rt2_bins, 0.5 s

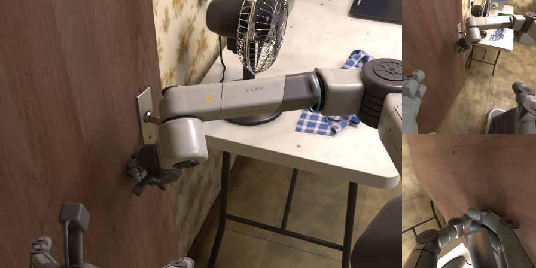R 668 -406 909, 56 -29 -78, 81 -2 59, 0, tips 0 -5 144, 12 5 146, -12 7 146. L 453 14 1253, 23 -76 -61, -96 -28 -3, 126, tips 0 75 145, 12 -74 147, -12 -74 147. Camera 217 295 1722, 31 -69 -65, -92 -38 -4

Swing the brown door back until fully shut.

0 46 155 128 128 128 94 255 128 142 120 128 117 122 128 116 122 128 128 128 128 128 128 0 128 128 128 128 128 128 128 128 128
